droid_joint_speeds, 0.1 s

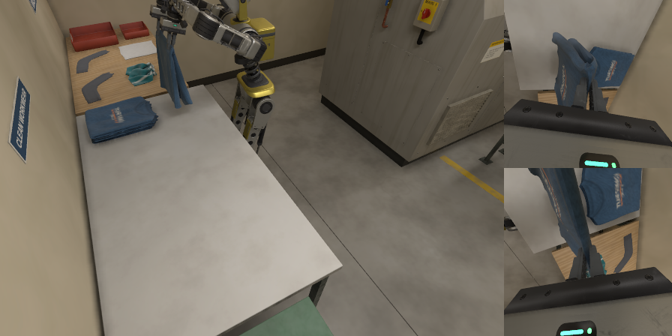R joints 114 46 -80 111 -83 98 -30, 431 -167 404, 36 3 -93, 93 9 36, 8. L joints 124 20 -91 102 103 -93 -2, 412 29 404, 36 3 -93, 93 10 36, 7. Torso joints 455. Base. Camera 540 1460 973, -25 -66 -71, -93 36 -1

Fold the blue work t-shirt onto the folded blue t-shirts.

[0.17, -0.09, 0.05, -0.21, 0.13, 0.14, -0.08, 0.93, 0.12, -0.04, 0.09, -0.21, 0.12, -0.15, -0.14, 0.96, -0.088, 0.000, 0.000, 0.00]
